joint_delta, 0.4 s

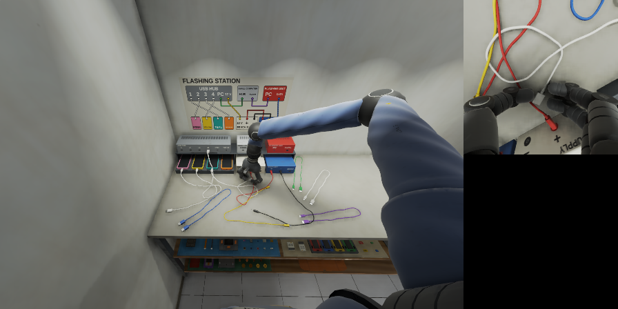R joints 94 38 -117 102 -63 -4 108, 751 -220 12, 4 3 -100, 71 70 5, 22, tips 0 -23 159, 15 21 160, -15 22 160. Torso joints 754. Base. Camera 141 -20 759, 75 -11 -65, -15 -99 0

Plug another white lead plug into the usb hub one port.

R495482497478482516495495t500503498i500497499m500497499 B500500500
